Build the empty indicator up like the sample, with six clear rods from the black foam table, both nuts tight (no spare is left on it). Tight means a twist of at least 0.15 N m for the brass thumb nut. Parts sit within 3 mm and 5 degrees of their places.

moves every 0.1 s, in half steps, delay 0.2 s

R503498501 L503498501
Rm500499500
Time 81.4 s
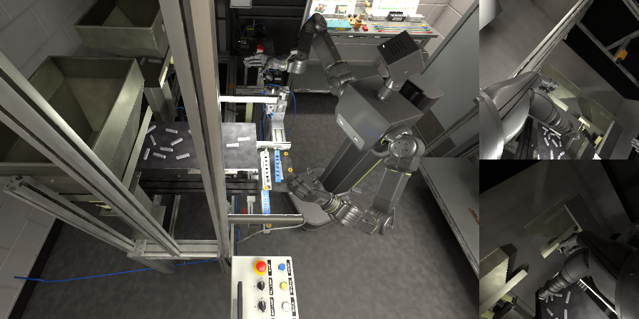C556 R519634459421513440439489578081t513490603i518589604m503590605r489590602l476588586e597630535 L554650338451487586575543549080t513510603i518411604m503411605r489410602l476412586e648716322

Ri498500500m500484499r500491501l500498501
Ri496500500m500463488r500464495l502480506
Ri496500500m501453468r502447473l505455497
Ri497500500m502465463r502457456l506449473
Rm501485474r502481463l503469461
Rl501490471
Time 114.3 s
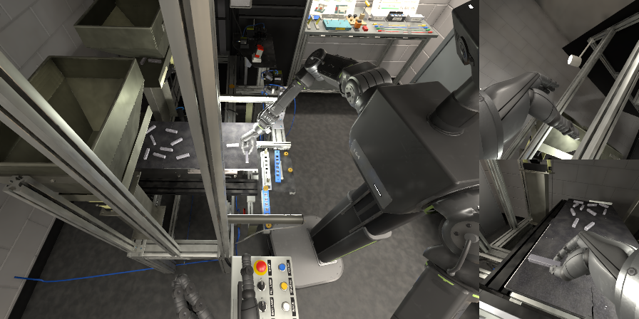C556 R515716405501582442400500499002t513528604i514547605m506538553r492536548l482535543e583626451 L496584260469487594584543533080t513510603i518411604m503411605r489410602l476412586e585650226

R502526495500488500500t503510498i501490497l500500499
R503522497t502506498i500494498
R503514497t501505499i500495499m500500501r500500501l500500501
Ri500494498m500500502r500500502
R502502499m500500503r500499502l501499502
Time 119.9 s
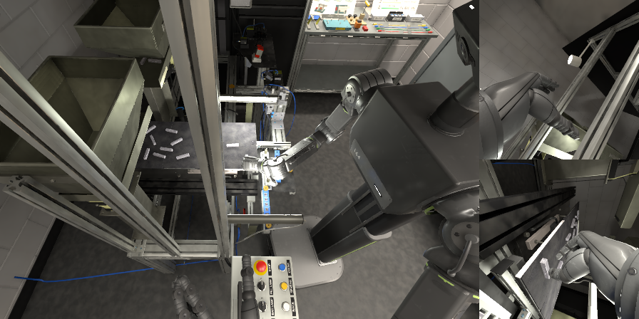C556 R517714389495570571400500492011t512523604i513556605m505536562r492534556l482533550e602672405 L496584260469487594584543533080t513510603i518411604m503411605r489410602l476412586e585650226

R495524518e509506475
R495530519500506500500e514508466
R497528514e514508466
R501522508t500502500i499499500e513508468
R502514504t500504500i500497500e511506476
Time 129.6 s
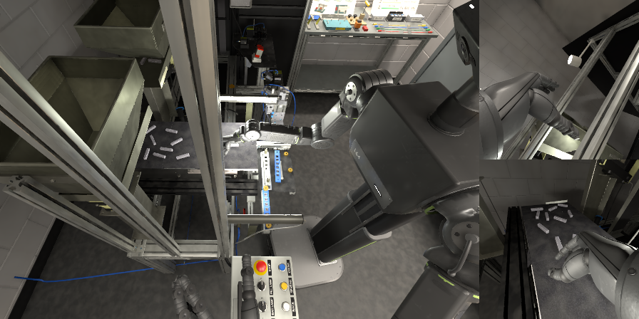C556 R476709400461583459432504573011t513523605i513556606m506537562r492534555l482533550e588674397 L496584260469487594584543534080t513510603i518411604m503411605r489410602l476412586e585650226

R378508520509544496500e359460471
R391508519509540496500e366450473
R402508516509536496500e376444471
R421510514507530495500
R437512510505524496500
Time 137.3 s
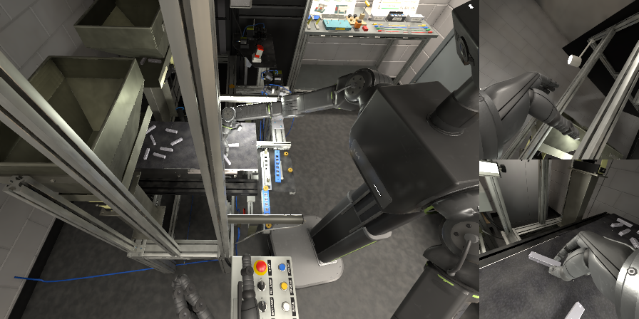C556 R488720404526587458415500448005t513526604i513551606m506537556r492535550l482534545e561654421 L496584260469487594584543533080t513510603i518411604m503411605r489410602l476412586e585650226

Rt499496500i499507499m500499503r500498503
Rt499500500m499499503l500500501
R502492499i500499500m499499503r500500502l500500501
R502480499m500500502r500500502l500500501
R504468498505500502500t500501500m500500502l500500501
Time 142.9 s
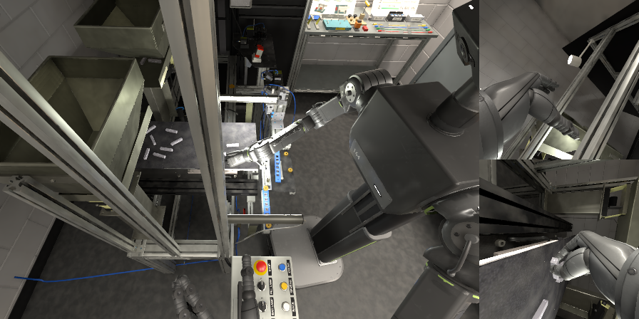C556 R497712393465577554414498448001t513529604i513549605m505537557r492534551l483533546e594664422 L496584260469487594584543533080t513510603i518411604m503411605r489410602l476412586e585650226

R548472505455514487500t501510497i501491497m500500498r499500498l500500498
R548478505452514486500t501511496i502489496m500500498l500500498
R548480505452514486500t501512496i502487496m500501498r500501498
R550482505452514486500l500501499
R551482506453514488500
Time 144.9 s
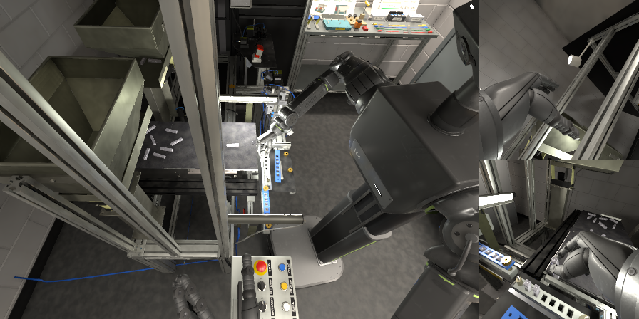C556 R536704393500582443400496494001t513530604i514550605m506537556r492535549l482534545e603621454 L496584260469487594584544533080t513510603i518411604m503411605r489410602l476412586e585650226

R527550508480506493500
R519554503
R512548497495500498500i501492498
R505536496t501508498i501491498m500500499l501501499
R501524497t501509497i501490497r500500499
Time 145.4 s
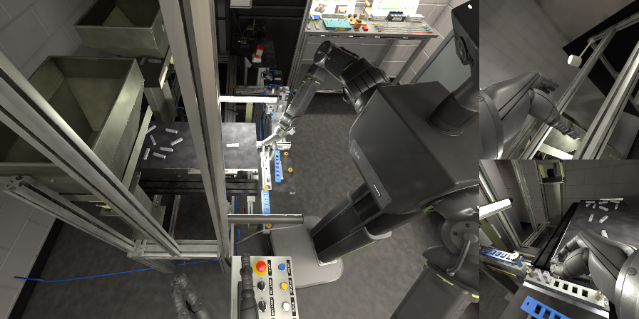C556 R541714395500571430400501500001t513530604i514550605m506537556r492535549l482534545e594622453 L496584260469487594584544533080t513510603i518411604m503411605r489410602l476412586e585650226

Rt501508498i501491497m500500498r500501498l500501498
Rt501505498i501494498m500500499r500500499l500500499
Rm500500501l500500501
Rt501506498r500500501l500499501
hold
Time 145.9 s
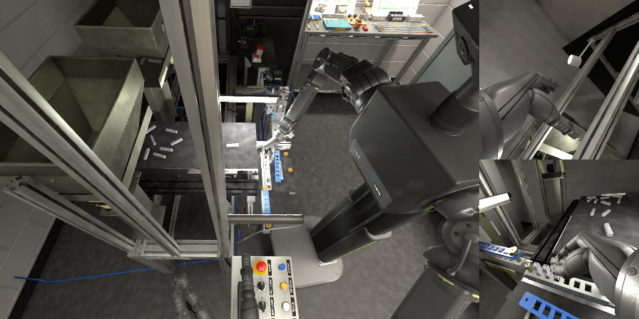C556 R541717394501571429400501500001t513529604i513549606m506537554r492535548l482535544e595625452 L496584260469487594584543533080t513510603i518411604m503411605r489410602l476412586e585650226

hold
R503500497502502504500
R505504496503504507500
R505508496
R504510498502504504500
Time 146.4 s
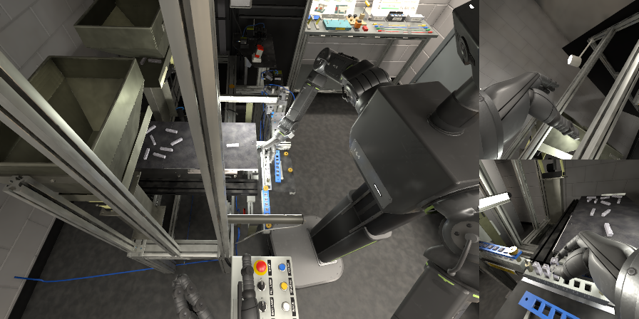C556 R541717394500571430400500500001t513529604i513550606m506537556r492536549l482534545e596626452 L496584260469487594584543533080t513510603i518411604m503411605r489410602l476412586e585650226

R502512499
R502512499
R502512499
R502512499
R502514499
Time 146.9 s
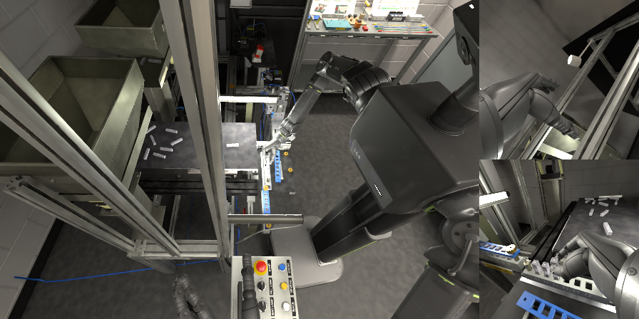C556 R541720394497572430400498502001t513529604i513550606m506537556r492536549l482534545e598629451 L496584260469487594584543533080t513510603i518411604m503411605r489410602l476412586e585650226

R502514499
R502514499
R502512499
R503514501
R503512501
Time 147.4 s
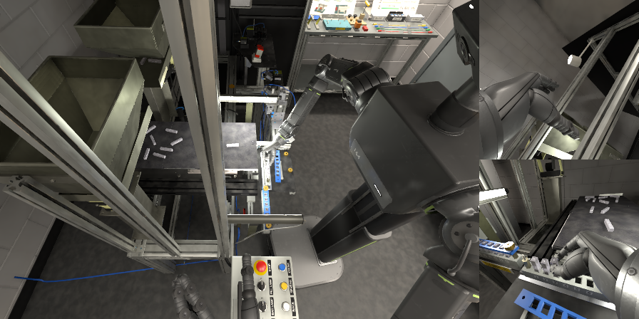C556 R541722394497572430400498503001t513529604i513550606m506537556r492536549l482534545e597632450 L496584260469487594584543533080t513510603i518411604m503411605r489410602l476412586e585650226

R502508499
hold
hold
hold
Rt500505499i500496499r500500501l500500501
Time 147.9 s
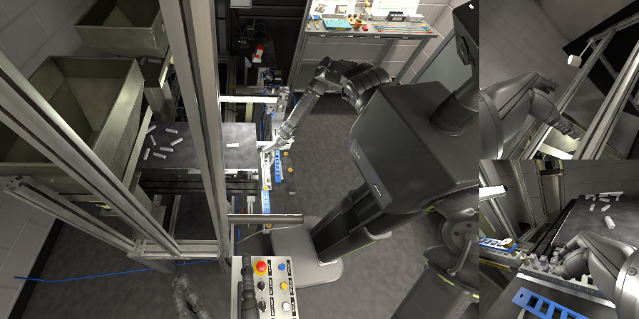C556 R541724394497572430400498503001t513529604i513550606m506537556r492536549l482534545e597633449 L496584260469487594584543533080t513510603i518411604m503411605r489410602l476412586e585650226

R503498501t500502500i500499500r500500501l500500501
Rt500499500i500501500r500500499l500500499
Ri500501500r500500499l500500499
R502498499t500498500i500502500
Rt500497500i500502500
Rt500495500i500505500m500500501r500500501l500500501
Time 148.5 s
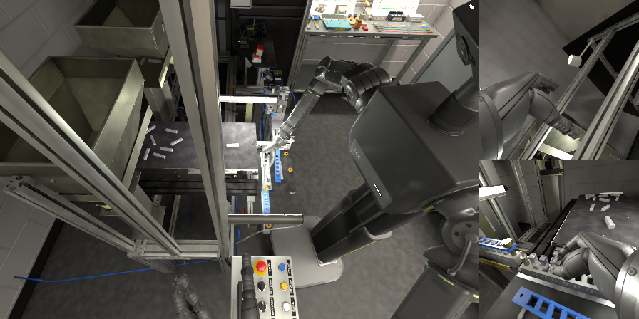C556 R541724394497572430400498503004t513528604i513551606m506537556r492535549l481534544e597633449 L496584260469487594584543533080t513510603i518411604m503411605r489410602l476412586e585650226

Rm500500502r500500503
Rl501498503
Rm500500502r500500503
R502492499l501499503
R502478499m500500502r500500502
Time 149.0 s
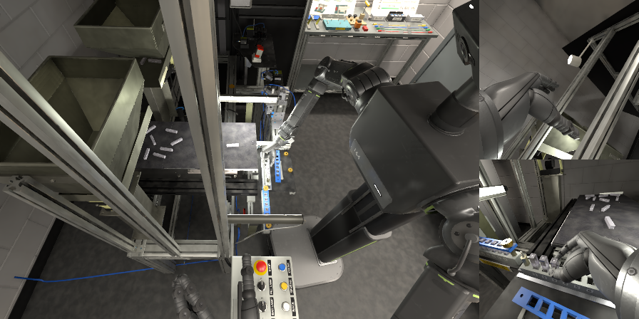C556 R541724394497572430400498502011t512523604i513556606m506537557r492535551l482533546e597633449 L496584260469487594584543533080t513510603i518411604m503411605r489410602l476412586e585650226

R500464500503498503500
R497450503507494506500m499500502l500500501
R490448507512488512500r500499501
R483454512517480519500m500500502
R478464514524474525500l500501501
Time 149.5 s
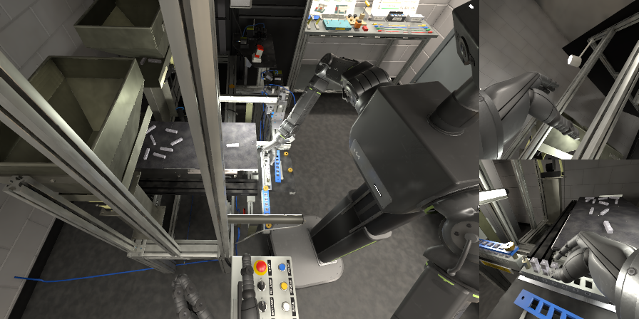C556 R541718395497574433400496500011t513523604i513557606m505537560r492535554l482532549e598627452 L496584260469487594584543533080t513510603i518411604m503411605r489410602l476412586e585650226

R475472517527472528500r500499501
R476478519528470529500m500500501
R474480520528470529500
R476482519528470529500
R474482520528470529500
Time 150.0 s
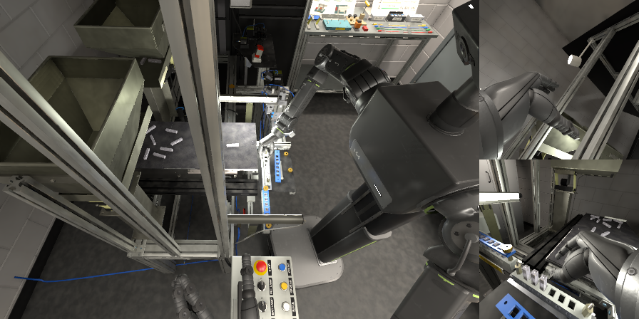C556 R536713399494584445404480479011t513523604i513557606m505537562r492534555l482533550e594621454 L496584260469487594584543533080t513510603i518411604m503411605r489410602l476412586e585650226

R476484519528470529500
R476484519528470529500
R476486519530470529500
R476488519530470529500
R476490519530468529500
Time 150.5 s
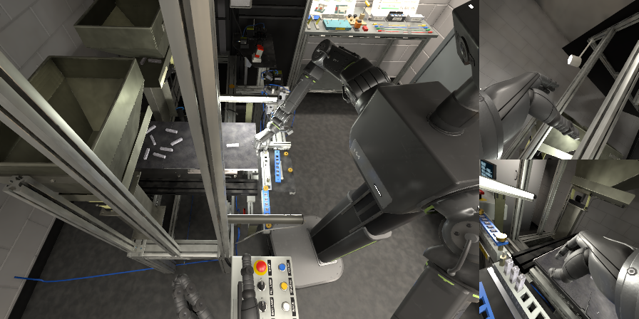C556 R530710403487590459415469458011t513523604i513557606m505537562r492534555l482533550e591618454 L496584260469487594584543533080t513510603i518411604m503411605r489410602l476412586e585650226

R476490519528468529500
R476492519528470529500
R476494521528470529500
R476496519530470529500
R476498521530470529500
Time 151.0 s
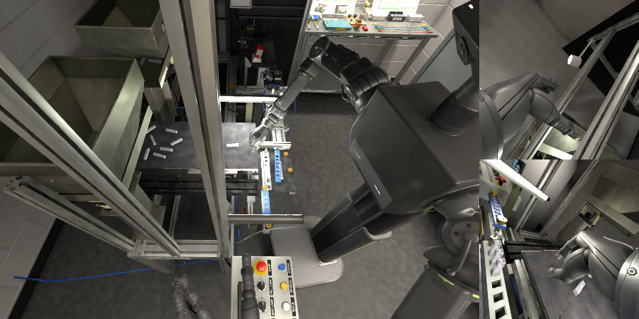C556 R524708407475593474436464433011t513523604i513557606m505537562r492534555l482533550e588616454 L496584260469487594584543533080t513510603i518411604m503411605r489410602l476412586e585650226

R476498519530470529500
R476500521528470529500
R476502521528470529500
R476504521528470529500
R476504521530470529500
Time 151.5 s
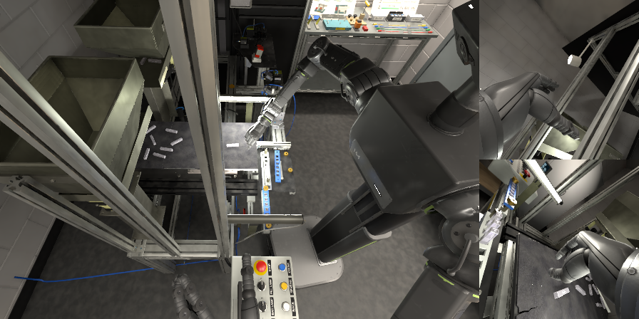C556 R519708412462591485456468416011t513523604i513557606m505537562r492534555l482533550e586617454 L496584260469487594584543533080t513510603i518411604m503411605r489410602l476412586e585650226

R477504518530470529500
R478506520530470529500
R476508521530470529500
R476510521527470528500
R478508520527472528500
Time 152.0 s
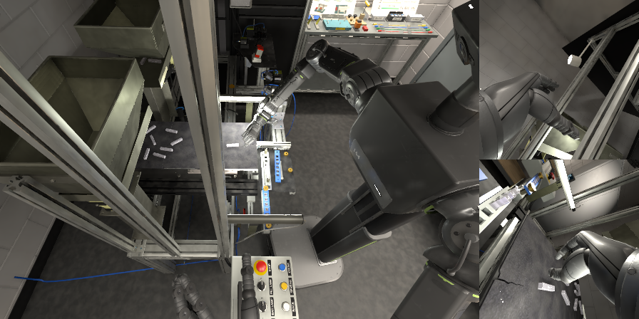C556 R513709416446584493481479404011t513523604i513557606m505537562r492534555l482533550e585620453 L496584260469487594584543533080t513510603i518411604m503411605r489410602l476412586e585650226

R482508519524474525500
R483508516522478521500
R486510513519482518500
R489510509515486515500
R494512507511490510500
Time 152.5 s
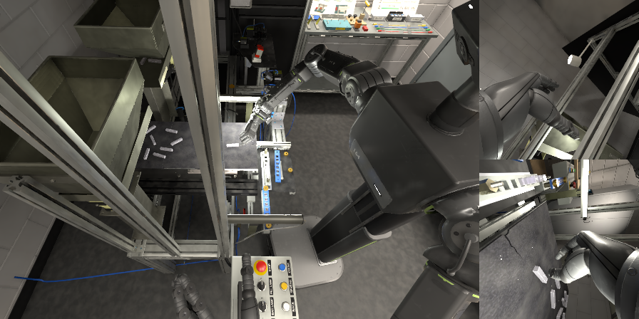C556 R508711420433574495502495400011t513523604i513557606m505537562r492534555l482533550e584624452 L496584260469487594584543533080t513510603i518411604m503411605r489410602l476412586e585650226

R498514505507494506500
R501512502
hold
R502502499
hold
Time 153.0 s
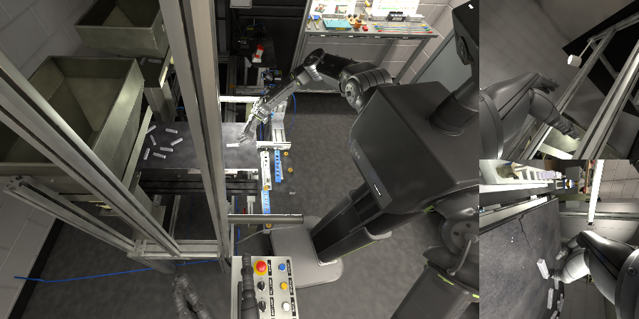C556 R507714421430571495507501400011t513523604i513557606m505537562r492534555l482533550e584627451 L496584260469487594584543533080t513510603i518411604m503411605r489410602l476412586e585650226

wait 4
R504498498
hold
hold
hold
R497506499
R493514499
R489524500
R489530500498498501500
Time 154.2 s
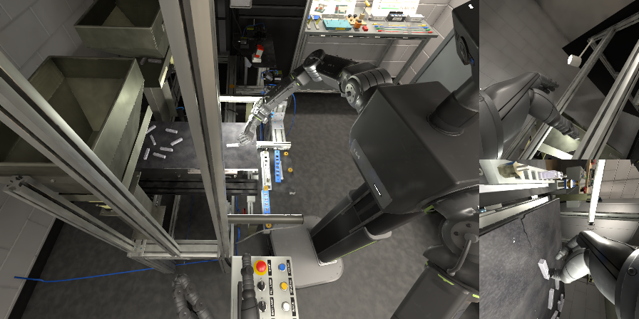C556 R506715421430571495507501400011t513523604i513557606m505537562r492534555l482533550e584628450 L496584260469487594584543533080t513510603i518411604m503411605r489410602l476412586e585650226

R491528499
R497522499t500502500i500495499
R499514498t500505500i500493499
R502506499i500494500
Rt500504500i500496500
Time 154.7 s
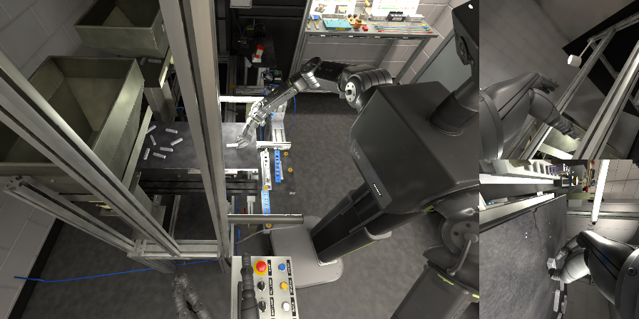C556 R504720421430571494508500400007t513525604i513553605m505537562r492534555l482533550e583634447 L496584260469487594584543533080t513510603i518411604m503411605r489410602l476412586e585650226

Rt500504500i500495500
Rt500502500i501494500
Rt501503499i501496499
Rt501508497i501492496m500500498r500500498l500500498
Rt502513496i502489495m500500497
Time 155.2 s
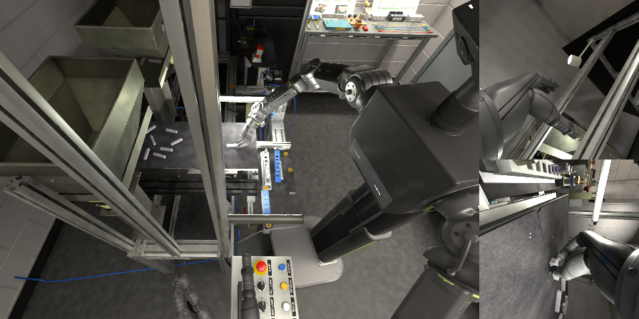C556 R504720421430571494508500400003t512527605i513549606m505537562r492534555l482533550e583635447 L496584260469487594584543533080t513510603i518411604m503411605r489410602l476412586e585650226

R502494499t501512496r500500497l501500498
R502484499t501512496i502489496m500500497l501501498
R503474497501504502500r500500498
R502468490501512502500m500500497r500500498l500500498
R502470484501524502500
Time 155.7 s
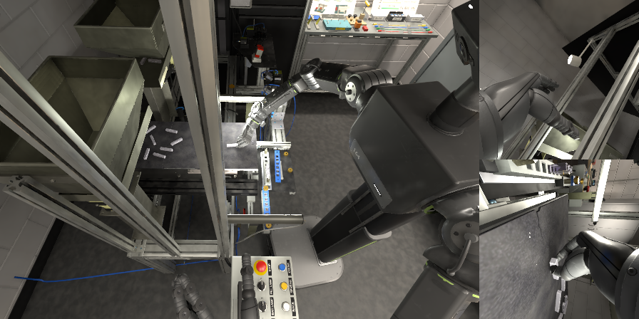C556 R504719421430571495508500400001t513529604i514548605m505537558r492534552l483534547e583633448 L496584260469487594584543533080t513510603i518411604m503411605r489410602l476412586e585650226

R503478477500534500500m500500497r500500498l500500498
R502484473500540500500
R503490471500544500500m500500498r500500498l500501498
R504492468500546500500
R504494468500546500500m500501498r500501499
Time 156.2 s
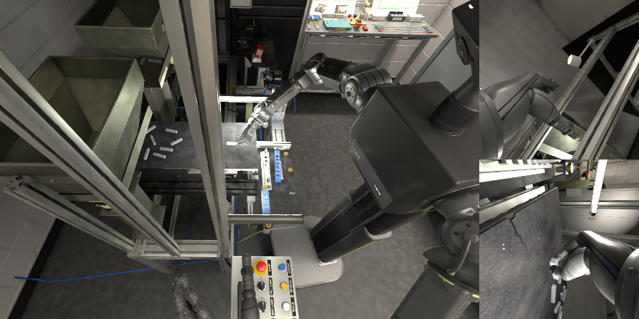C556 R504715418430571510486500401001t513529604i514548605m506537555r492534549l482534544e588631450 L496584260469487594584543533080t513510603i518411604m503411605r489410602l476412586e585650226

R503496471500548500500
R503498471501548502500
R501498471501548502500r499501499l500501499
R503498471501548502500
R500498470501548502500
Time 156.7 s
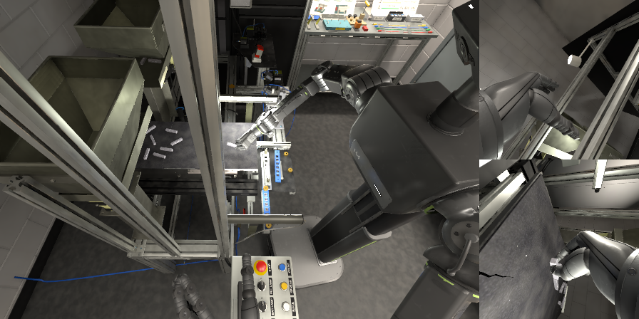C556 R504715413437571532455500411002t512529604i514548605m506538553r492535548l482535543e598641445 L496584260469487594584543533080t513510603i518411604m503411605r489410602l476412586e585650226

R500498470500548500500
R500498470500548500500
R500498470500548500500
R500502470501548502500
R498502470501548502500
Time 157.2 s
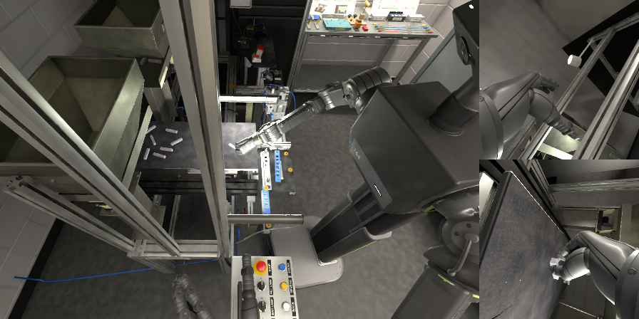C556 R505715407451571551428500430002t512529604i514548605m506538553r491535547l482535543e606657430 L496584260469487594584543533080t513510603i518411604m503411605r489410602l476412586e585650226

R499502472501548502500
R498502470501548502500
R499504472502546499500
R499504472500544500500
R499506477500538500500t503511497r500501499
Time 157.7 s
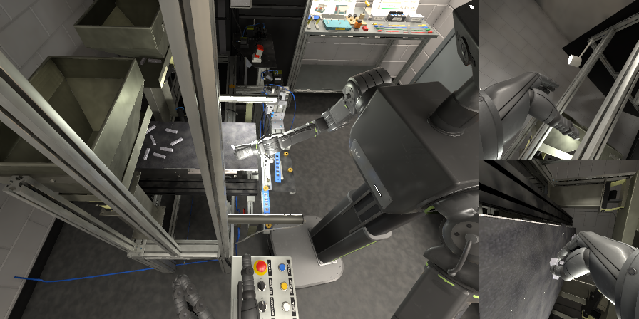C556 R505715402469570564410500457002t512529604i514548605m506538553r491535547l482535543e608670409 L496584260469487594584543533080t513510603i518411604m503411605r489410602l476412586e585650226

R499508478500534500500e476520440
R500516485500526500500e474512465
R501524491500518500500e479506481
R501528497
R502524499
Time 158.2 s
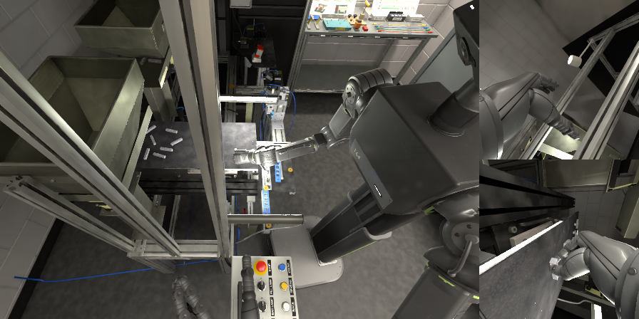C556 R505718398485570569402500478002t514529604i514548605m506538553r491536547l482536543e604674397 L496584260469487594584543533080t513510603i518411604m503411605r489410602l476412586e585650226

hold
R503508501
hold
hold
hold
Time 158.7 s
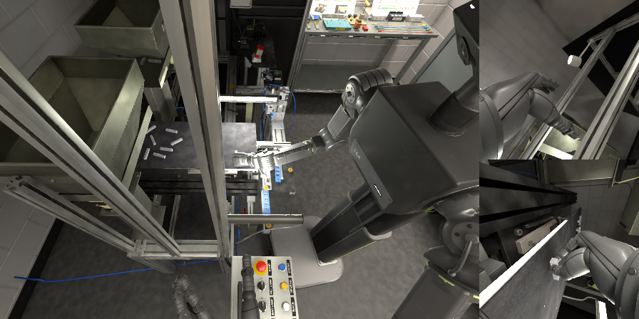C556 R505721398486570569402500480002t513529604i514548605m506538553r491536547l482536543e603674396 L496584260469487594584543533080t513510603i518411604m503411605r489410602l476412586e585650226

R501500502500500500500t501506498i501494498
Rt501500500i501500500
R501498502t500499500i500501500
Rt500499500i500502500
Rt500498500i499502500
Rt500497500i499503500
Rt500495500i499505500m500498503r500499503l500499503
Rt500497500i500505500m500499503l500499502
Rm500499506r500499506l501498504
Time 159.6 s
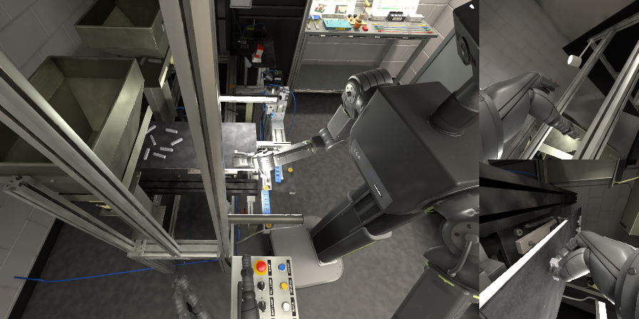C556 R505721398486570570402500480008t513524605i513553605m506538553r491536547l482535543e603674396 L496584260469487594584543533080t513510603i518411604m503411605r489410602l476412586e585650226

Rr500499503l500499502
R502500504l501498503
Rm500500502r500500502l501499502
Rm500500502r500500503l501499502
Rr500500502
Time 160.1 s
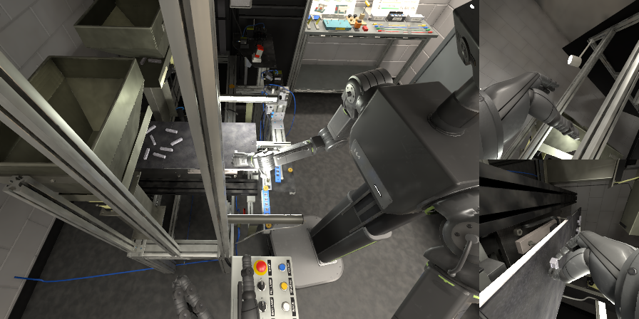C556 R505721398486570570402500480011t513523605i513556605m506537559r492534552l482532548e603674396 L496584260469487594584543533080t513510603i518411604m503411605r489410602l476412586e585650226

Rm500500502r500500502l500500501
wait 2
R503486501l500501501
R503474501
R501464506493500499500
R500464511481500497500
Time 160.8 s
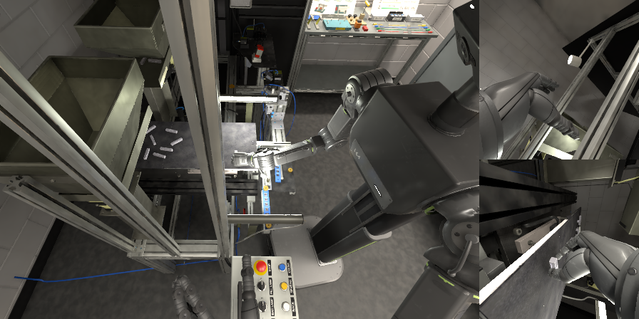C556 R505719399486570569402500480011t513523605i513556605m506536562r492534556l482533550e604674396 L496584260469487594584543533080t513510603i518411604m503411605r489410602l476412586e585650226

R498466516469500494500
R497468519462500492500
R496470521457500490500
R497474523453500492500
R499476522452500490500
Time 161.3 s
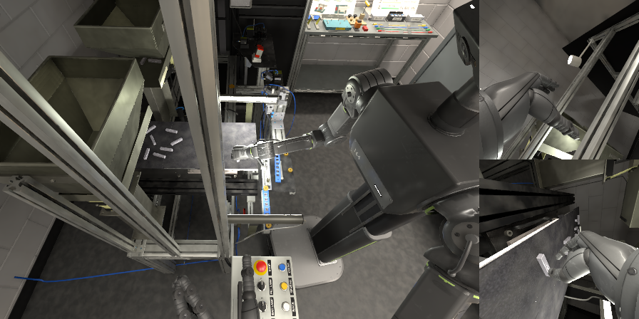C556 R504713401489584552402500480011t513523605i513556605m506536562r492534556l482533550e603672403 L496584260469487594584543533080t513510603i518411604m503411605r489410602l476412586e585650226

R499478522450500491500
R497480523452500490500
R497482523452500490500
R497486523452500490500
R497490523450500491500
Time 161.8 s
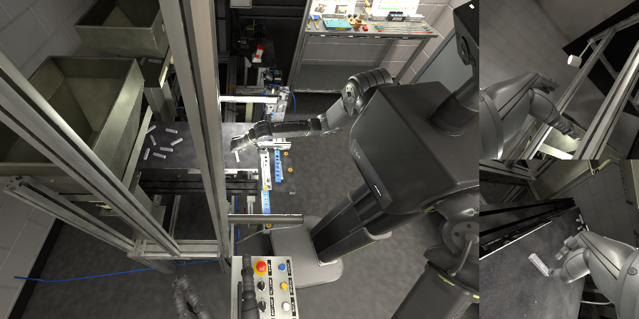C556 R503710404495597525402500480011t513523605i513556605m506536562r492534556l482533550e601669413 L496584260469487594584543533080t513510603i518411604m503411605r489410602l476412586e585650226

R497494523450500491500
R498496525450500491500
R498498525452500490500
R498502525452500490500
R497506523452500490500
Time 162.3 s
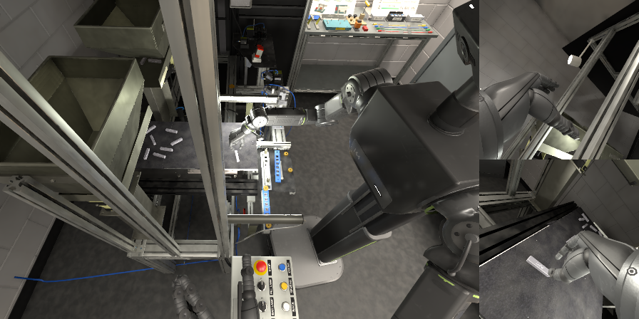C556 R503709408502600493402501479011t513523605i513556605m506536562r492534556l482533550e598664421 L496584260469487594584543533080t513510603i518411604m503411605r489410602l476412586e585650226

R497508523453502492500
R498510520453502492500
R498510520457502492500
R499510518460500493500
R498510516467500495500
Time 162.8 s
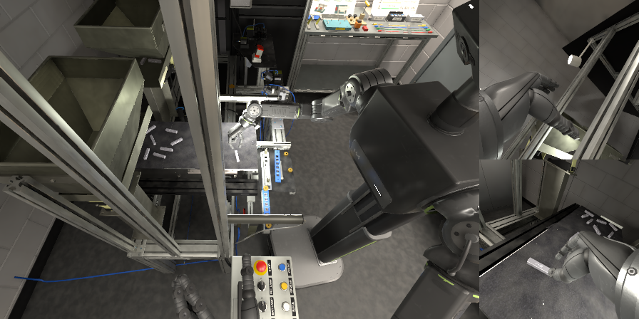C556 R502711411509591459402501480011t513523605i513556605m506536562r492534556l482533550e594663424 L496584260469487594584543533080t513510603i518411604m503411605r489410602l476412586e585650226

R499512513474500496500
R499514509479500496500
R502516506
R503514501
R503510501
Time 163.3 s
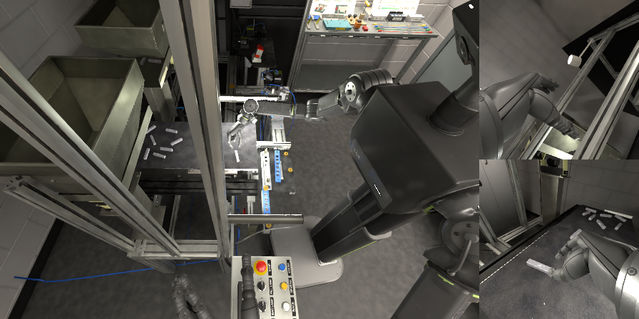C556 R502713413512583445402500479011t513523605i513556605m506536562r492534556l482533550e588663423 L496584260469487594584543533080t513510603i518411604m503411605r489410602l476412586e585650226

hold
R502502499
hold
hold
hold
hold
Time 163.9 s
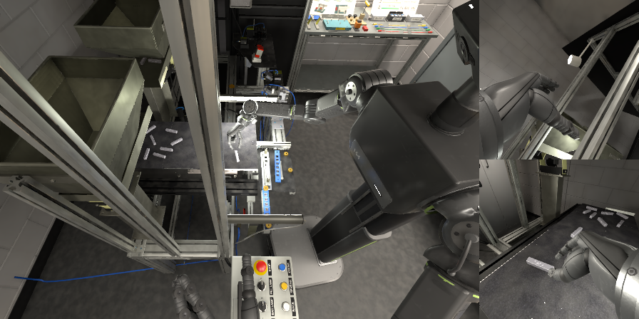C556 R502714413512582444402500479011t513523605i513556605m506536562r492534556l482533550e587663422 L496584260469487594584543533080t513510603i518411604m503411605r489410602l476412586e585650226

hold
R502498499
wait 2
R503504492500502500500
R505512487
R507522482500504500500
R507528482498504501500
R505528487
R503522492t500503500i500497500
R503514497t500505500i500495500
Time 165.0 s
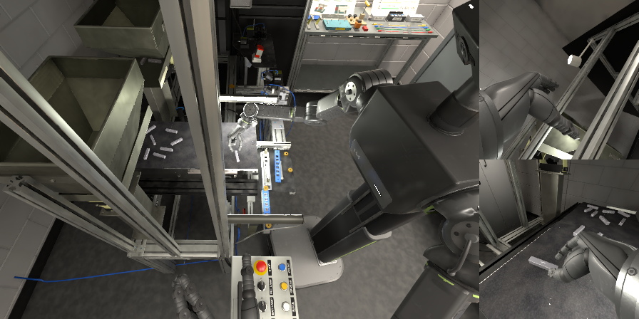C556 R502718411511582444402500481011t513523605i513556605m506536562r492534556l482533550e588665420 L496584260469487594584543533080t513510603i518411604m503411605r489410602l476412586e585650226

R502508499t500505500i500495500
Rt500505500i500495500
Rt500505500i501495500
Rt499505500i500495500
Rt499503499i500497499
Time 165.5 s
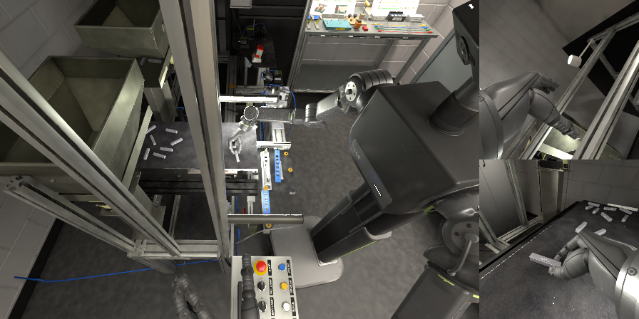C556 R502720410511582443402500482003t513528605i513550606m506536562r492534556l482533550e588665419 L496584260469487594584544533080t513510603i518411604m503411605r489410602l476412586e585650226

Rt500507497i501493497m500500499r500500499l500500499
Rt500512496i502489496m500500497r500500497l500500498
R502494499t500514495i502489495
R502480499t500512496i502490496m500500497l501500498
R506464498504500500500t500510497i501491497m500500497r500500498l501500498
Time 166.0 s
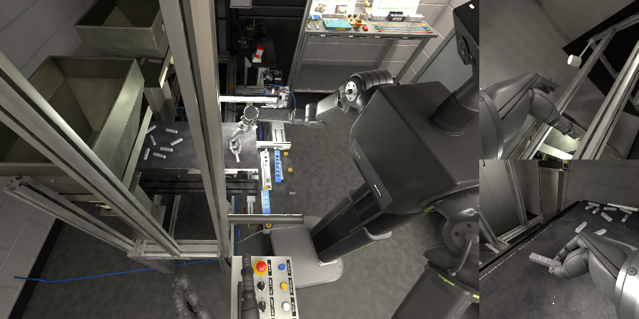C556 R502720410511582443402500482001t514529605i513548605m506537560r492534554l482533549e588665419 L496584260469487594584543533080t513510603i518411604m503411605r489410602l476412586e585650226

R510448498511502500500t501505498i501495498r500500498
R521444498520502502500i501494498m500500497r500500498l500500498
R531448495532504504500t501507498i501493498r500500498l500500498
R538460492541504504500t501509498i501492498
R542468491545504504500t501510497i502491497m500501498r500501498l500501498
